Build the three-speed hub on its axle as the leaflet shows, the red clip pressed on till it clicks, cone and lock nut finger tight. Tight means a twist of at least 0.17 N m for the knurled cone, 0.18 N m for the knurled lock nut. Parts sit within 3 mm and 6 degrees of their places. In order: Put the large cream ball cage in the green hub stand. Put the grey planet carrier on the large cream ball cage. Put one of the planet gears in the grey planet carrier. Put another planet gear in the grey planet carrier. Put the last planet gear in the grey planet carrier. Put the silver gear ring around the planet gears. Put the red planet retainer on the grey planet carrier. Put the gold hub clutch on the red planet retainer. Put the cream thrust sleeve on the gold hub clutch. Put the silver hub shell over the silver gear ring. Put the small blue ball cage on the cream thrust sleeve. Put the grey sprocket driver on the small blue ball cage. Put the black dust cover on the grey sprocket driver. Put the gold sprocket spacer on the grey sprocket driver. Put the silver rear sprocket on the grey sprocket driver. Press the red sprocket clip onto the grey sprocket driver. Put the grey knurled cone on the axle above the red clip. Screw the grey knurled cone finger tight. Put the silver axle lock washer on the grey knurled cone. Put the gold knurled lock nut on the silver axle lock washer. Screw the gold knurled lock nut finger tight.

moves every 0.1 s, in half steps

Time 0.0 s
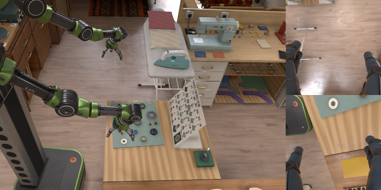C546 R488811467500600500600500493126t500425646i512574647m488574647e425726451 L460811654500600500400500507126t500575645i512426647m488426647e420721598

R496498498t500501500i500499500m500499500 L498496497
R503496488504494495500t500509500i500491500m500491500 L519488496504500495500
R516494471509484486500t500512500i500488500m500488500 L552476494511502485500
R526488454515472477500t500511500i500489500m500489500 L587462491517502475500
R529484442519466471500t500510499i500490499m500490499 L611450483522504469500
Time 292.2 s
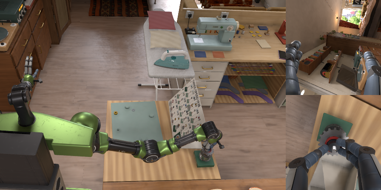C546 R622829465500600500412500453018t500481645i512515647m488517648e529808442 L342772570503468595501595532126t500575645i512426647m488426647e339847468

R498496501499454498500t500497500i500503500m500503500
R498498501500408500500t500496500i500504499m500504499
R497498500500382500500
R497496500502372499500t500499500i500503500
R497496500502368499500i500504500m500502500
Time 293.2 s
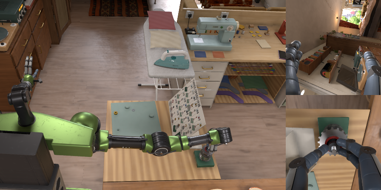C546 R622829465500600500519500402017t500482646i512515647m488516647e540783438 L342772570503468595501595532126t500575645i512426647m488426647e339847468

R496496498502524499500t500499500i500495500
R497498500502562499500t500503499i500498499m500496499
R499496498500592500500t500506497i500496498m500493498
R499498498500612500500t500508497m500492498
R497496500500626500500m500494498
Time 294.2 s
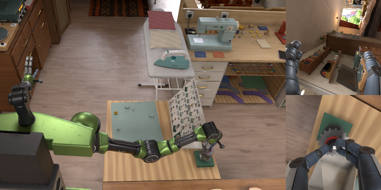C546 R622829465500600500412500452014t500483645i512513646m488516647e529807441 L342772570503468595501595532126t500575645i512426647m488426647e339847468

Ri500494498
hold
hold
hold
R498498501500496500500t500506498i500495498m500493498
R498498501500488500500t500502499i500498499m500498499
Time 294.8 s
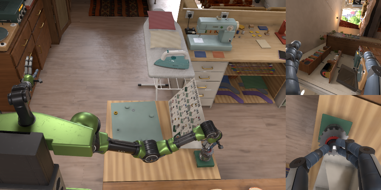C546 R622829465501600500409501458014t500483645i512513646m488516647e529808442 L342772570503468595501595532126t500575645i512426647m488426647e339847468

R498498501498454501500t500499500i500501500m500501500
R496498501498418501500t500498500i500502500m500502500
R497498500500390500500t500497500i500503500m500503500
R497498500500374500500t500496500i500504500m500505500
R499498498503370500500t500495500i500506500
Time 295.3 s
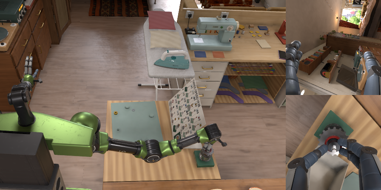C546 R622829465500600499439499420022t500480645i512518647m488519647e532804440 L342772571503468595501595532126t500575645i512426647m488426647e339847468

R497494500503370500500t500503501i500496500m500494500
R499494498504382499500t500504501i500495500m500494500
R497494500504394499500m500494500
R497496500503410500500t500506500i500495500m500499500
R497496500502452499500t500503499i500498500m500497499
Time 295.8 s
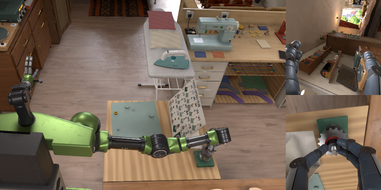C546 R622829465500600500511500401018t500482646i512515647m488517648e539785438 L342772570503468595501595532126t500575645i512426647m488426647e339847468

R496496498502502499500t500506497i500496498m500493497
R496496498502544499500t500508497i500495498m500491497
R496496498500578500500t500507497i500495498m500492497
R496496498500602500500
R496496498500620500500
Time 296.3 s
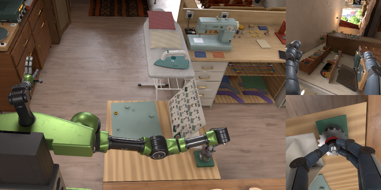C546 R622829465500600499489499401016t500482645i512514647m488516647e537793438 L342772570503468595501595532126t500575645i512426647m488426647e339847468

R497496500502630499500
R497496500502634499500t500508497i500496498m500492497
R497496500502636499500t500509497i500495498m500491497
R497494500500614497500t500505499i500498499m500496499
Rt500499500i500500501m500500501
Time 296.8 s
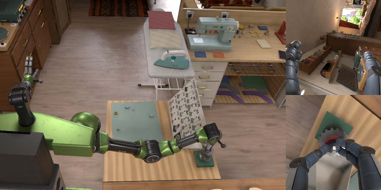C546 R622829465499600500418499443016t500482645i512514646m488516647e530807441 L342772570503468595501595532126t500575645i512426647m488426647e339847468

R498494501500514497500t500498500i500502500m500502500
R498496501500454497500t500497500i500503500m500503500
R497498500500408500500t500496500i500504500m500504499
R499498498500382500500t500496500i500506500m500504500
R499496498500370500500t500498500i500506500
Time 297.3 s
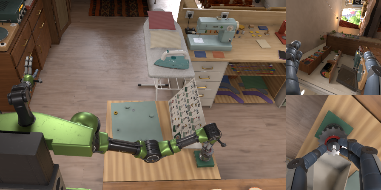C546 R622829465500600499433499426025t500478646i512519647m488521647e531805440 L342772570503468595501595532126t500575645i512426647m488426647e339847468

R497496500502368499500i500503500m500501500
R497496500504374499500t500505500i500494500m500493500
R497496500504388499500i500494500
R497496500503402500500t500505500i500494500
R497496500503430500500t500506500i500494500m500493500
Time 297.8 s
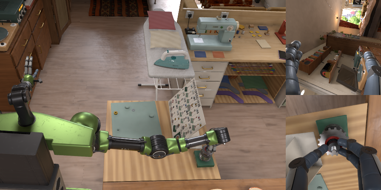C546 R622829465500600499506499400019t500481646i512517647m488516647e538788438 L342772570503468595501595532126t500575645i512426647m488426647e339847468

R496496498502478499500t500500499i500494500m500499499
R496496498502524499500i500497500m500499499
R497498500500562500500t500505498i500497498m500494497
R497496500500590500500t500510497i500496497m500491497
R497496500500612500500i500496498
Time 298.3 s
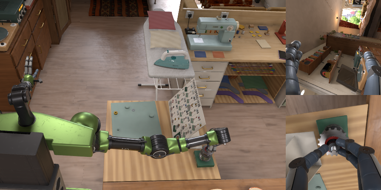C546 R622829465500600499496499400016t500482645i512514647m488515647e537791438 L342772570503468595501595532126t500575645i512426647m488426647e339847468

R497496500502626499500
R499496498502632499500
R499496498502636499500i500494498m500491497
R499496498502630499500t500507498i500495498m500493498
R497496500500594497500t500502499i500498499m500498499
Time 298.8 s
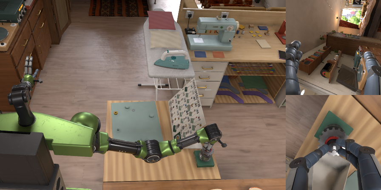C546 R622829465499600500423499437015t500483645i512514647m488515647e530806441 L342772570503468595501595532126t500575645i512426647m488426647e339847468

R497496500500546497500t500499500i500501500m500501500
R497496500500480497500t500498500i500502500m500502500
R497496500500428500500t500497500i500504500m500503500
R497496500500392500500t500496500i500505500m500504500
R497496500500376500500i500507499m500505499
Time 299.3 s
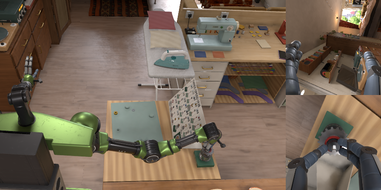C546 R622829465499600500427499432022t500479645i512518647m488519647e531806440 L342772570503468595501595532126t500575645i512426647m488426647e339847468

R497498500502370499500i500504500
R497496500502370499500t500504500i500495500m500493499
R499496498503380500500i500495500m500495500
R497494500503394500500t500505500i500495500m500495500
R497496500503410500500t500505500i500495500m500495500
